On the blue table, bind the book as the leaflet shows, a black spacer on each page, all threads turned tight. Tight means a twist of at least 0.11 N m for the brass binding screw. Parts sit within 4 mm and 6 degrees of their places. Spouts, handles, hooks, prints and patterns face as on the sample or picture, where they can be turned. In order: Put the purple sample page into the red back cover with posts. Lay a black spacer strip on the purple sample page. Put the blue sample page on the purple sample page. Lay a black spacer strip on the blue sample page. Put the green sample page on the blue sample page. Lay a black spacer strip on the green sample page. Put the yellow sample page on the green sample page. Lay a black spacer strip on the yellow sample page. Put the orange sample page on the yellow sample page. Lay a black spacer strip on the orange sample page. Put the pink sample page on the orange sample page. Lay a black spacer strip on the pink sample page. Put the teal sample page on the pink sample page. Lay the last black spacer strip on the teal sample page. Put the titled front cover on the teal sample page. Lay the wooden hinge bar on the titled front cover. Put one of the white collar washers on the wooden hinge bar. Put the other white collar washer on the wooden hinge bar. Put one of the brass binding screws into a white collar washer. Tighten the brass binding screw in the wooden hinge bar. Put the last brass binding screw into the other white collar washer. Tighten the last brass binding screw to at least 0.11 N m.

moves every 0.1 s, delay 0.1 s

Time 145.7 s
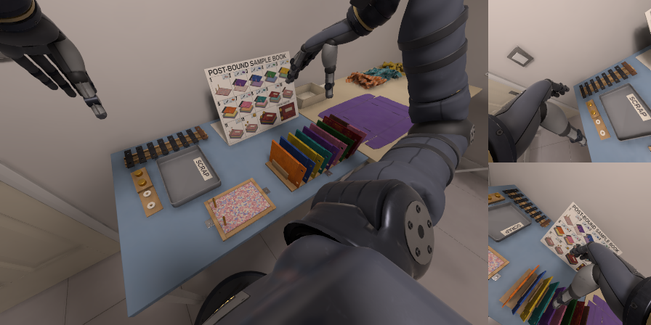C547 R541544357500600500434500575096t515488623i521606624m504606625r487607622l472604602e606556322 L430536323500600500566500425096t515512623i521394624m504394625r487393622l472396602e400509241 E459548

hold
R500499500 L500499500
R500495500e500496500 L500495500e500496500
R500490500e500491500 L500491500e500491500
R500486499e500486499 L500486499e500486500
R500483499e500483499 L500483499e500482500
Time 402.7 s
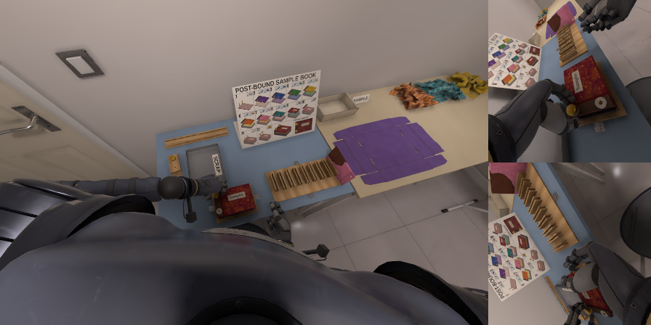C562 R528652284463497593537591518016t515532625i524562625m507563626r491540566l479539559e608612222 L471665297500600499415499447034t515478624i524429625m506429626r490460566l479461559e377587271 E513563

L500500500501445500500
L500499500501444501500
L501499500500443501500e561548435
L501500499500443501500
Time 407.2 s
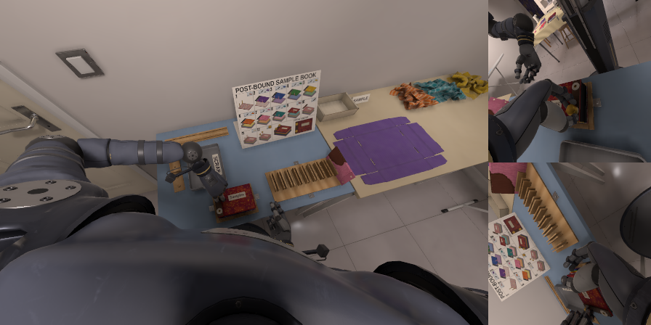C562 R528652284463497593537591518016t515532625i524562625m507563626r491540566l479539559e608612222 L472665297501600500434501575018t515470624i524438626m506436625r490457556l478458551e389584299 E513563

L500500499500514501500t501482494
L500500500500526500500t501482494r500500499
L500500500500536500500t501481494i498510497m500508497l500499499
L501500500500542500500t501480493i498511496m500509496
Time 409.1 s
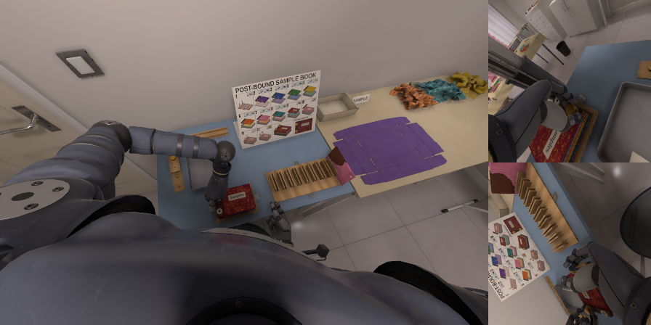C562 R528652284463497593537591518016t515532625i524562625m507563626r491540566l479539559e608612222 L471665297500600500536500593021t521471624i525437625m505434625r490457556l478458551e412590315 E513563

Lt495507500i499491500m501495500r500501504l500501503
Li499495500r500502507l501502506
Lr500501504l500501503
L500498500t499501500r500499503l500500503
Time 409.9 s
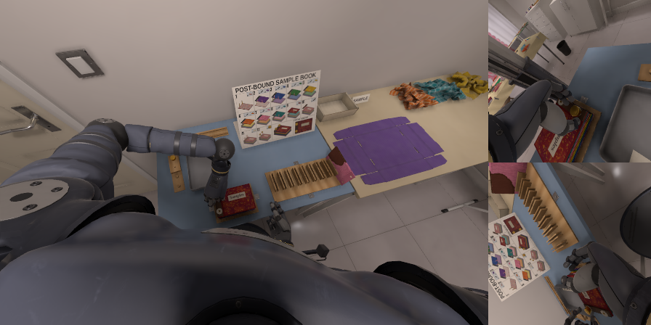C562 R528652284463497593537591518016t515532625i524562625m507563626r491540566l479539559e608612222 L472660297501600500534499594036t516479624i524428625m506428625r490459564l478460558e410588315 E513563

L498497502502482494500
L497499502503477492500r500501501
L496501502504475492500r500500501l500501501
L496501503504475492500
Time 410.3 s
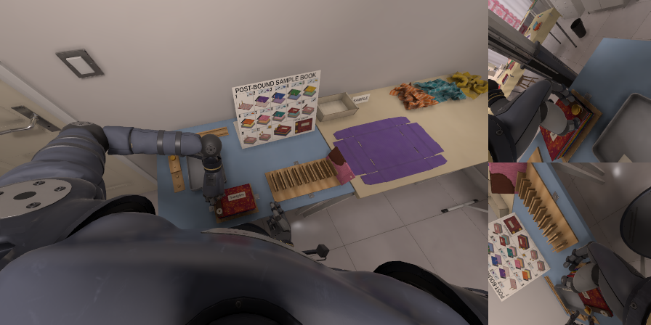C562 R528652284463497593537591518016t515532625i524562625m507563626r491540566l479539559e608612222 L471659299509599506505494600036t516479624i524428625m506428625r490460565l479460559e400585310 E513563

L496502504503475492500
L495502505503475492500
L494503506503475493500
L492503507503474493500
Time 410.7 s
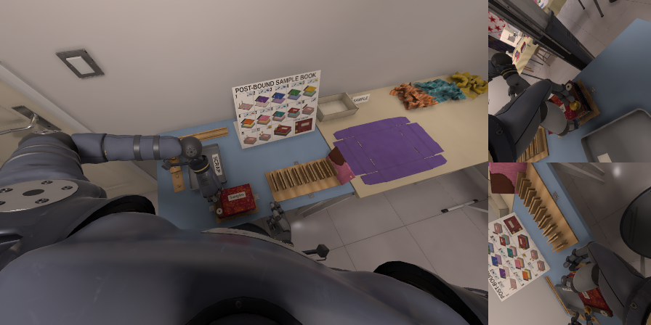C562 R528652284463497593537591518016t515532625i524562625m507563626r491540566l479539559e608612222 L469660301516597516467490594036t516479624i524428625m506428625r490460566l479461560e388581300 E513563

L491503508502474493500
L490505510502475493500
L488506512502475494500
L486507514502474494500
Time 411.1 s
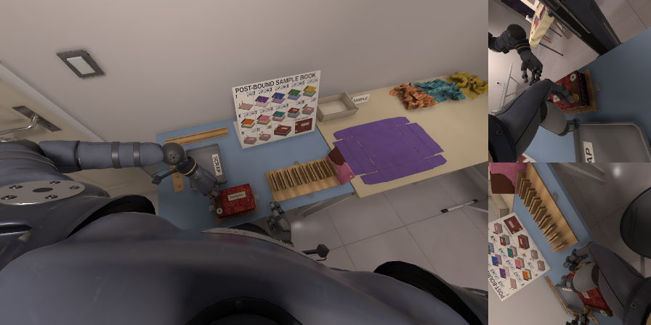C562 R528652284463497593537591518016t515532625i524562625m507563626r491540566l479539559e608612223 L466660305518595525434493575036t516479624i523428625m506428625r490460566l479461560e379576291 E513563

L486506514501474494500
L484505514501474495500
L482504515500474495500
L481504516500474495500
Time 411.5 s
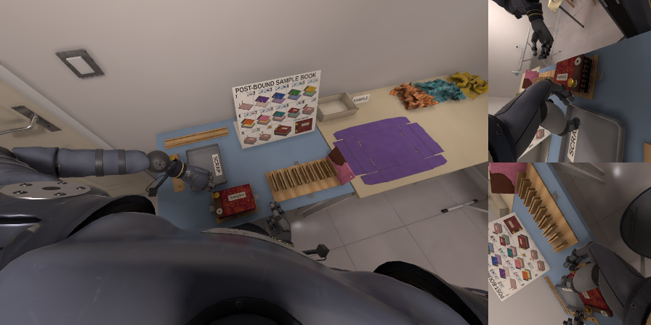C562 R528652284463497593538591518016t515532625i524562625m507563626r491540566l479539559e608612222 L459663311514594532410499543036t516479624i524428625m506428625r490460566l479461560e374570284 E513563

L479504518499474495500
L478504519499474495500
L477504520498476496500e497490499
L478504519497478497500e499488506
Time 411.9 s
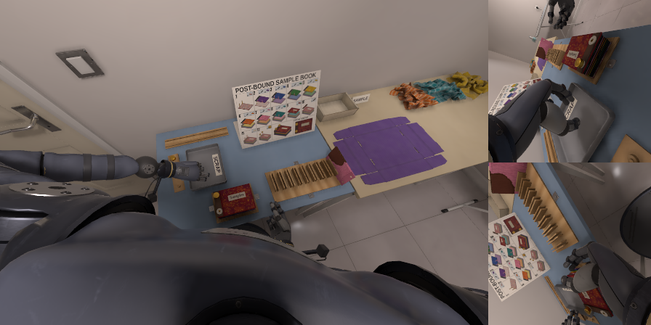C562 R528652284463497593537591518016t515532625i524562625m507563626r491540566l479539559e608612222 L449665319508593535400506506036t516479624i524428625m506428625r490460566l479461560e371566280 E513563

L476503521497477497500e499489504
L472503523496475497500e498494498
L470504523495474496500e498497496
L469504524495475496500
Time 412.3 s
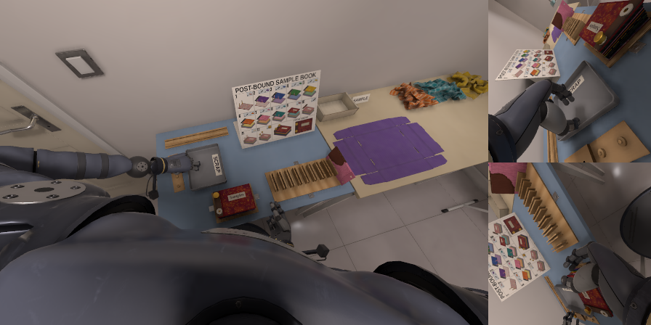C562 R528652284463497593537591518016t515532625i524562625m507563626r491540566l479539559e608612222 L438666328501595531405510470036t516479624i524428625m506428625r490460566l479461560e371562281 E513563

L469503524494475496500
L469503524492475496500
L470503524492475497500
L472504523491476497500
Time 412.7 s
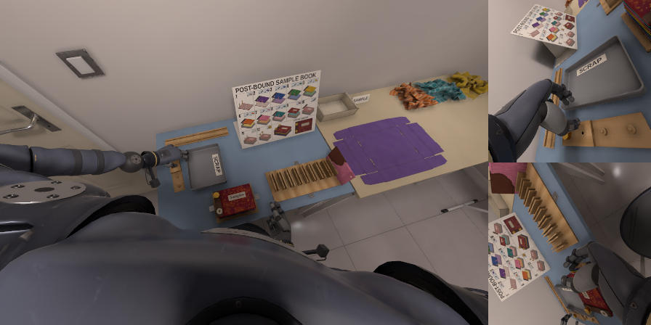C562 R528652284463497593538591518016t515532625i524562625m507563626r491540566l479539559e608612222 L425668338497598520424511436036t516479624i524428625m506428625r490460566l479461560e370561280 E513563

L475505520490477496500
L478505517489477495500
L482505514491481496500e506496516
L487506511494488498500
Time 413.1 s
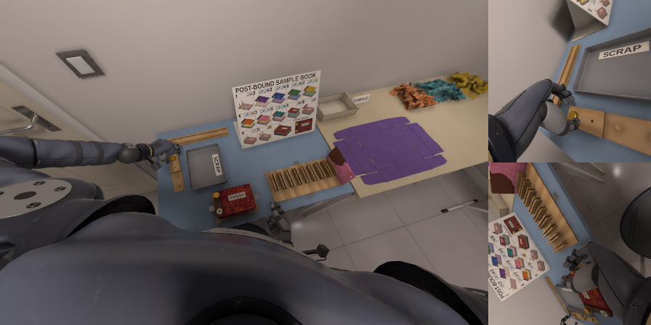C562 R528652284463497593538591518016t515532625i524562625m507563626r491540566l479539559e608612222 L414670346499600504450503413036t516479624i524428625m506428625r490460566l479461560e372560284 E513563

L492505507496494499500
L497503501498498500500
hold
hold
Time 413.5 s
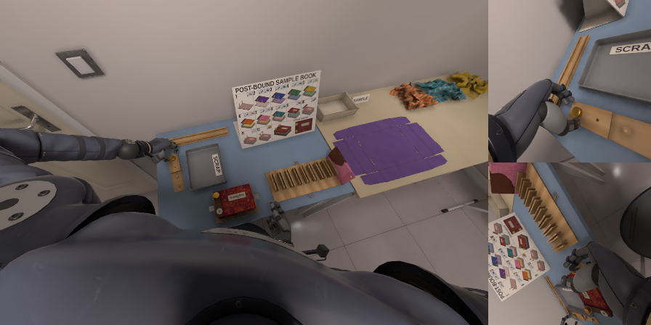C562 R528652284463497593537591518016t515532625i524562625m507563626r491540566l479539559e608612222 L411672348500600499457500410036t516479624i524428625m506428625r490460566l479461560e373559288 E513563

L500501500
L500505500t500498500m500501500
L501510500501499500500t500491499i500504500m500504499r500500498l500499498
L501512499t500498500i500501500m500501500r499500500l500499500
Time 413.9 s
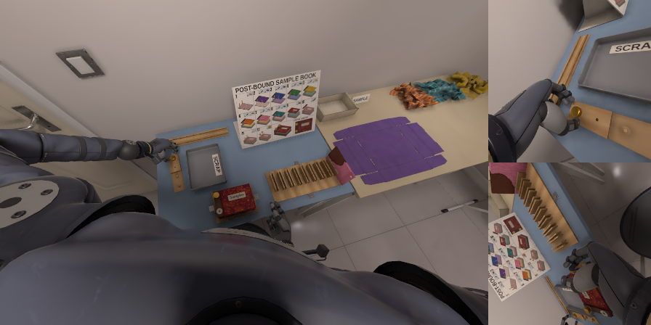C562 R528652284463497593537591518016t515532625i524562625m507563626r491540566l479539559e608612222 L411673348500600500457500410034t516478624i524428625m506429625r490460566l479461560e373560288 E513563

L500512499500500500500t500491498i500505499m500504499r500500499l500500499
L500507500t499503501i500499501m500499501r500500501l500500501
Li500499501
Lt499506501i500497501
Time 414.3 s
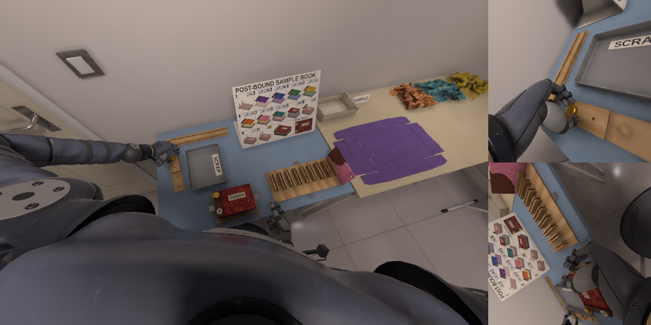C562 R528652284463497593537591518016t515532625i524562625m507563626r491540566l479539559e608612222 L412677348500600500458500409026t515473624i523432625m506431625r490460565l478461559e374564288 E513563

Lt500505501
Lt500497501i500504500m500504500
Lt500496500i500505500m500505500e501498503
Lt500494500i500506500m500505500
Lt500494500i500506500m500505500
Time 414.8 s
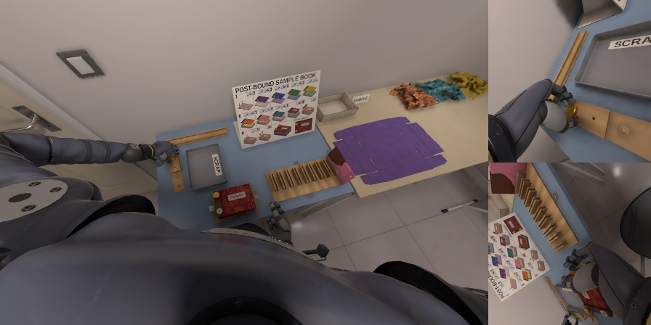C562 R528652284463497593537591518016t515532625i524562625m507563626r491540566l479539559e608612223 L411676348500600500458500409024t515473625i524435626m506434625r490460566l478461560e374563289 E513563

Li500506500m500505500
Lt500499500m500506500
Lt500494498i500502499m500502499
Lt500489497i499503498m500503498r500500498l501500498
Lt501486496i499504498r500500497
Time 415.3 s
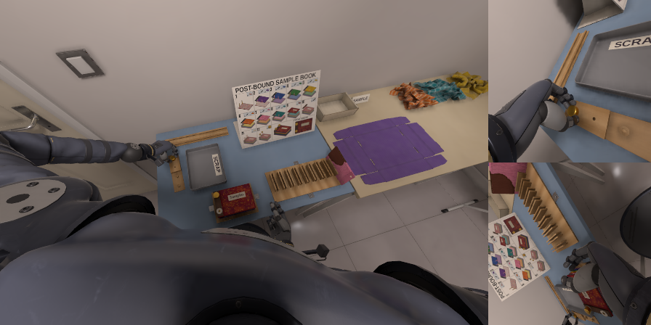C562 R528652284463497593537591518016t515532625i524562625m507563626r491540566l479539559e608612222 L411676348500600500458500409020t515473625i524439626m506438626r490460566l478461560e374563289 E513563

Lm500504498r500500497l501500497
Li499505499m500505498r500500497
Lr500500497l501500498
Lr500500497l500500498
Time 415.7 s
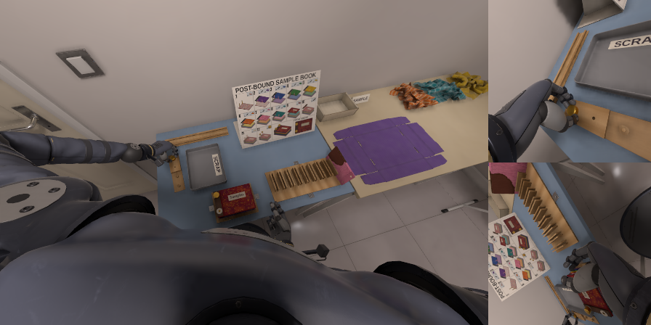C562 R528652284463497593537591518016t515532625i524562625m507563626r491540566l479539559e608612222 L411676348500600500458500409018t515471624i524438625m506437625r490460562l479461557e374563289 E513563

hold
Lr500500497l500500498
Ll501501499
Lt501491498i500504499
hold
Ll501501501
hold
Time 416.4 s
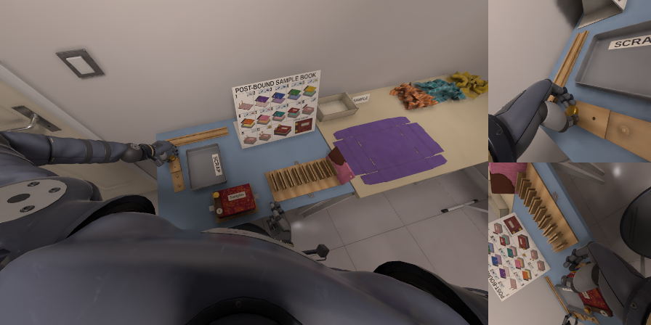C562 R528652284463497593537591518016t515532625i524562625m507563626r491540566l479539559e608612222 L411676348500600500458500409018t515471624i524439626m506437625r491460558l480462554e374563289 E513563

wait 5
L501496500
L501490500
L501486501502502499500
L501486500503504498500
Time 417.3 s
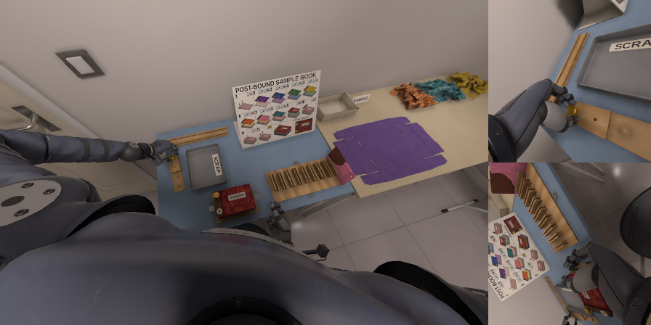C562 R528652284463497593538591518016t515532625i524562625m507563626r491540566l479539559e608612222 L412674348500600500458501409018t515471624i524439626m506437625r491460558l480462554e374561289 E513563

L503487500502505497500
L504488502502505497500
L506490502502506497500
L506491502502505497500
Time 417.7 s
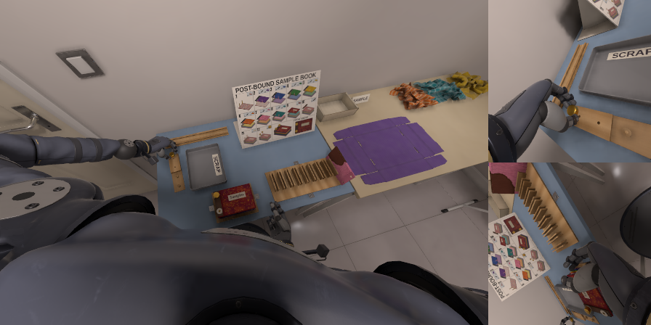C562 R528652284463497593537591518016t515532625i524562625m507563626r491540566l479539559e608612222 L413669349504600504451506413018t515471624i524439626m506437625r491460558l480462554e372560285 E513563

L505491502502505498500
L506490502502505498500e497506489
L505489503502505498500e496508484
L511482500500508497500e496502487
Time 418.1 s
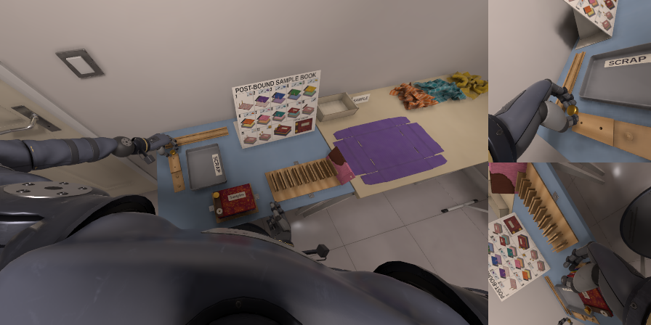C562 R528652284463497593537591518016t515532625i524562625m507563626r491540566l479539559e608612222 L416665349508600506445509417018t515471624i524439626m506437625r491460558l480462554e370562280 E513563

L523470496499514496500e497492495
L530471493497513497500
L528484489494506501500
L524494486493500503500
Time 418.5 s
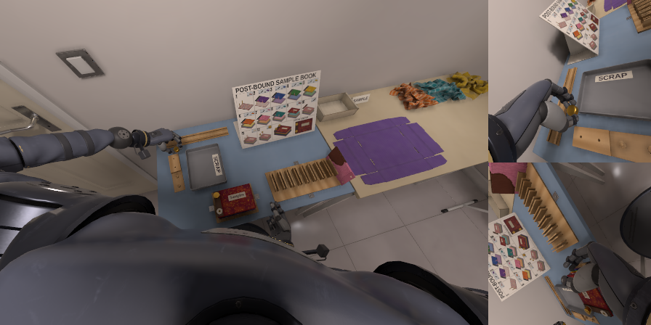C562 R528652284463497593538591518016t515532625i524562625m507563626r491540566l479539559e608612222 L425655347512599501432509427018t515471624i524439626m506437625r491460558l480462554e369560277 E513563

L522496486493498503500
L520498486494495503500
L520501487496491503500
L520504487497489503500
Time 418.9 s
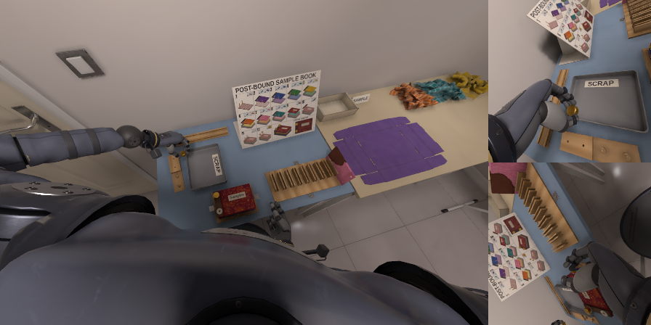C562 R528652284463497593538591518016t515532625i524562625m507563626r491540566l479539559e608612222 L434654341507599492436499423018t515471624i524439626m506437625r491460558l480462554e370560279 E513563

L521504488498489502500
L522505487499487502500e502520495
L528507480500481501500e505532490
L533508474501476499500e509542486
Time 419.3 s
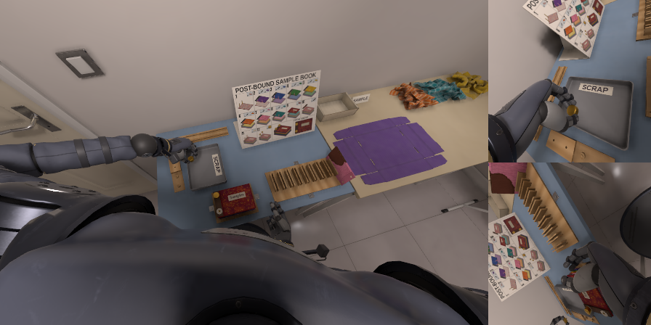C562 R528652284463497593537591518016t515532625i524562625m507563626r491540566l479539559e608612222 L443656334505599491451494413018t515471624i524439626m506437625r491460558l480462554e371566278 E513563

L536506472503474497500
L535505469504473496500
L532504466504473495500
L529503463503473496500
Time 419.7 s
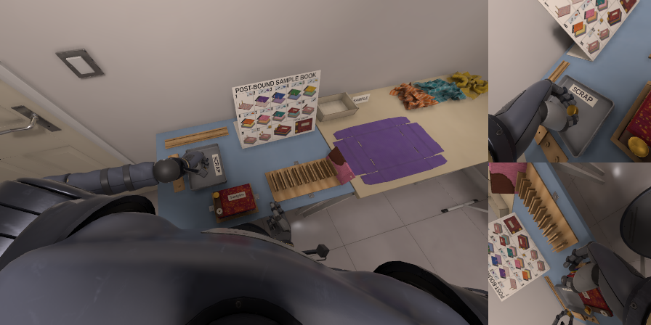C562 R528652284463497593537591518016t515532625i524562625m507563626r491540566l479539559e608612222 L459658322513599498488500401018t515471624i524439626m506437625r491460558l480462554e376586270 E513563

L526503458503474497500
L524502454502474498500e539546456
L521501451500474501500e544541454
L518500451498474504500e548535454
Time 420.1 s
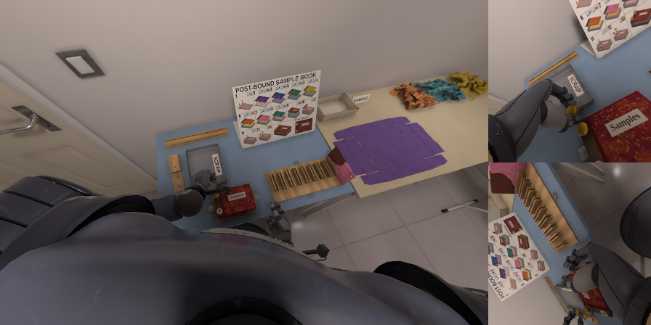C562 R528652284463497593538591518016t515532625i524562625m507563626r491540566l479539559e608612222 L470659304516598507527503404018t515471624i524439626m506437625r491460558l480462554e390607253 E513563

L515500452495476506500e550528457
L512501457493479508500e551520456
L508503470493484508500e546513461
L504504484494490507500e536507471
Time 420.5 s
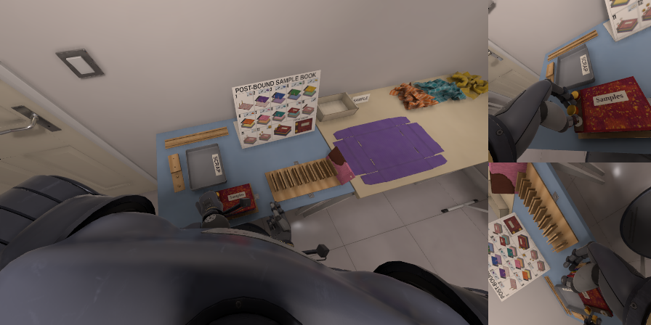C562 R528652284463497593537591518016t515532625i524562625m507563626r491540566l479539559e608612222 L475659285505600504558500419018t515471624i524439626m506437625r491460558l480462554e410619233 E513563

L501503494496496504500e519503486
L500501499498499502500
hold
hold
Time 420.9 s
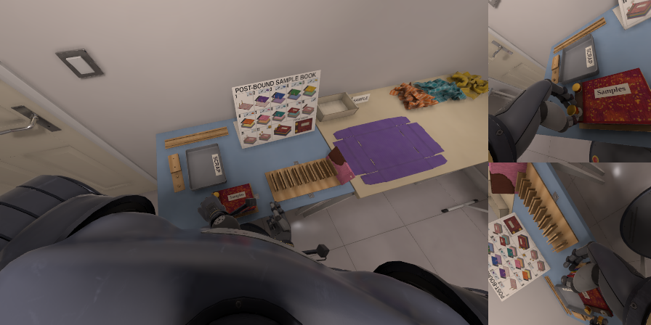C562 R528652284463497593537591518016t515532625i524562625m507563626r491540566l479539559e608612222 L476660282500600499564500423018t515471624i524439626m506437625r491460558l480462554e420621226 E513563

hold
hold
hold
L500501501
hold
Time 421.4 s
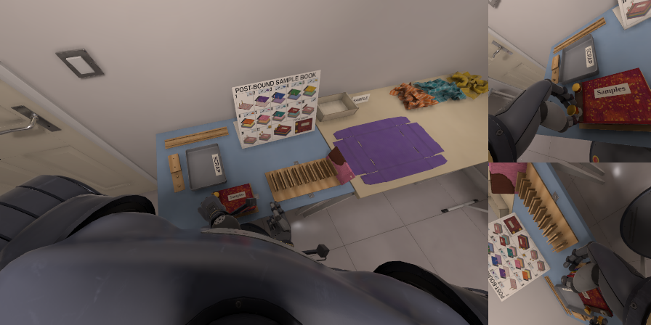C562 R528652284463497593537591518016t515532625i524562625m507563626r491540566l479539559e608612222 L476660282500600499563500423018t515471624i524439626m506437625r491460558l480462554e420621226 E513563

hold
L500500500
L500502500501500500500
L500505500e501497492
L500506499e504496488
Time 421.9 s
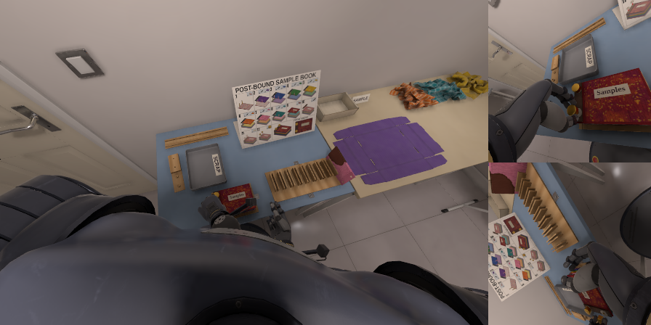C562 R528652284463497593537591518016t515532625i524562625m507563626r491540566l479539559e608612222 L476661282500600500563500423018t515471624i524439626m506437625r491460558l480462554e420621226 E513563

L500505499500499499500e504497489
L500503500e504498491
L500502500e504498491
L500502501e505497491
